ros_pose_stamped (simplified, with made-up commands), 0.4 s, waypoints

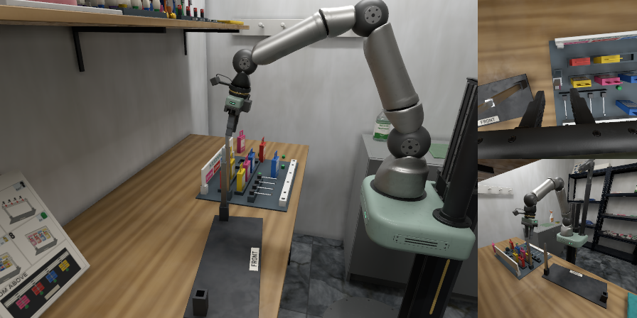R 587 44 268, 20 0 -98, 0 -100 0, 36. Base. Camera 306 994 573, 24 -89 -38, -96 -26 1
pose: {position: {x: 0.5868, y: 0.0445, z: 0.2680}, orientation: {x: 0.995, y: -0.001, z: 0.099, w: 0.000}}
gripper: {position: 0.0357}
base: {forward: 0.0000, left: 0.0000, turn_left: 0.000}

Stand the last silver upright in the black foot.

pose: {position: {x: 0.5889, y: 0.0442, z: 0.2581}, orientation: {x: 0.995, y: -0.004, z: 0.099, w: 0.000}}
base: {forward: 0.0000, left: 0.0001, turn_left: 0.000}
